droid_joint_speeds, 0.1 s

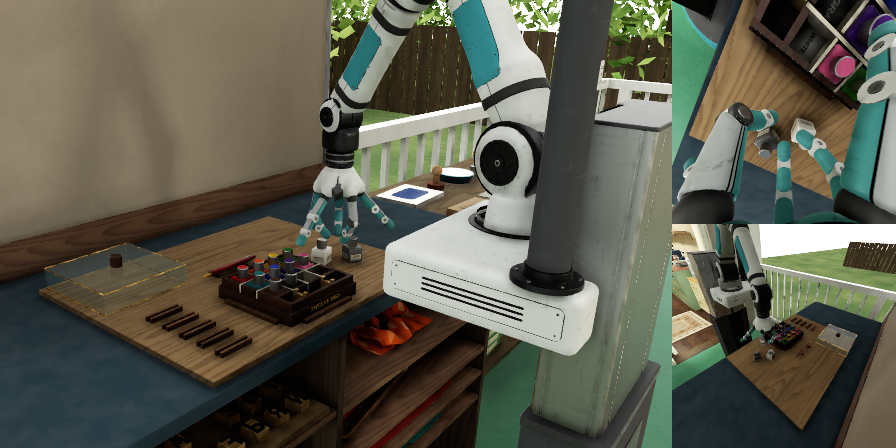R joints 14 23 122 0 35 5, 486 -103 98, -1 0 -100, 95 -31 -1, 32, tips 0 -24 146, 112 -36 129, 14 19 147, -14 19 146, -112 -36 130. Torso joints 784. Base. Camera -302 942 560, 57 -76 -32, -79 -61 4

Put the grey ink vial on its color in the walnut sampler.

[0.38, 0.16, -0.28, 0.04, 0.14, -0.30, 0.79, 0.000, 0.000, 0.000, 0.000, 0.000, 0.000, 0.000, 0.000, 0.000, 0.000, 0.000, 0.000, 0.000, 0.000, 0.000, 0.000, 0.000, 0.000, 0.00]
